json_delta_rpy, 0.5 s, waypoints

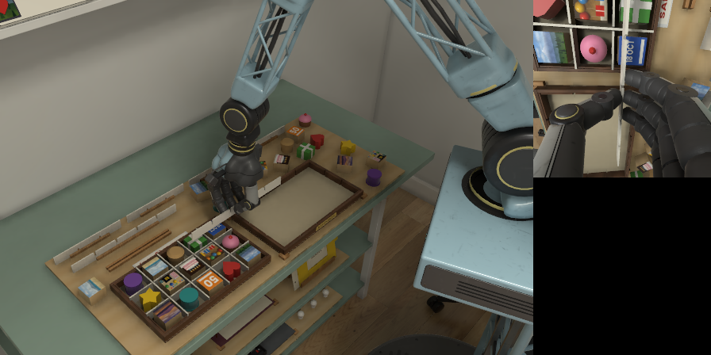R 619 23 94, 10 -2 -99, 93 -35 11, 0, tips 0 -11 175, 30 9 177, 0 9 177, -30 9 177. Base. Camera 170 917 987, 30 -72 -63, -92 -40 2

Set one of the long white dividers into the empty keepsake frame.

{"arm": {"position": {"x": -101.3, "y": -96.2, "z": -9.7}, "rotation": {"roll": 0.1, "pitch": 0.1, "yaw": 0.6}, "thumb": {"thumb_x": 0.0, "thumb_y": 18.4, "thumb_z": -9.8}, "index": {"index_x": 0.0, "index_y": -9.9, "index_z": -3.8}, "middle": {"middle_x": 0.0, "middle_y": -9.9, "middle_z": -3.8}, "ring": {"ring_x": 0.0, "ring_y": -9.9, "ring_z": -3.8}}, "base": {"forward": 0.2, "left": 0.0, "turn_left": 0.0}}
